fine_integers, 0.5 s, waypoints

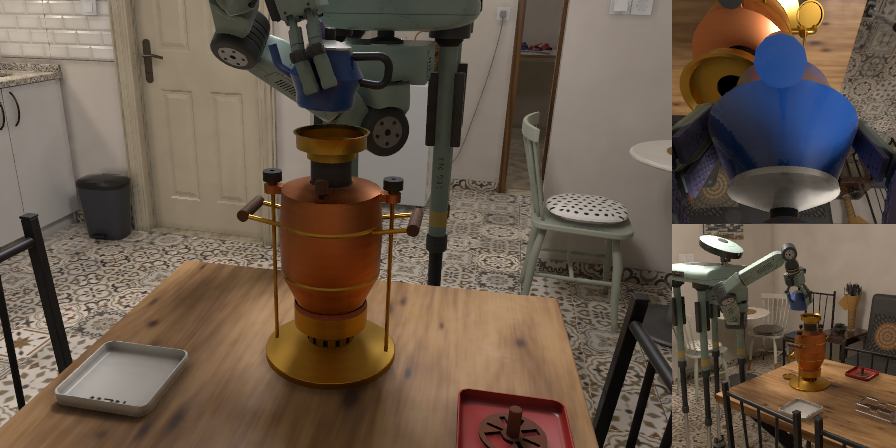R 677 2 414, -2 34 -94, -100 -3 1, 104. Base. Camera 1523 216 522, -91 -22 -35, -23 97 1
67650,228,41391,-20683,20076,3790,10358,0,0,0

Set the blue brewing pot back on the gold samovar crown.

73265,2450,39211,-20357,20057,3801,9198,-48,-36,-3
